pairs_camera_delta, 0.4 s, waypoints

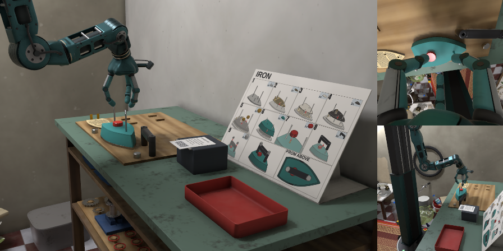R -216 -80 1392, -2 97 25, -19 25 -95, 54, tips 0 -35 153, 31 18 152, -31 18 152. Base. Camera 440, 1 -96 -26

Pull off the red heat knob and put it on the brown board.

position x=-26 y=+38 z=+34 rotation rx=+0.7 ry=+0.1 rz=-0.3 grip=+1 thumb thumb_x=+0 thumb_y=-1 thumb_z=+0 index index_x=+0 index_y=+0 index_z=+0 middle middle_x=+0 middle_y=+0 middle_z=+0 | base forward=+0 left=+0 turn_left=+0.0
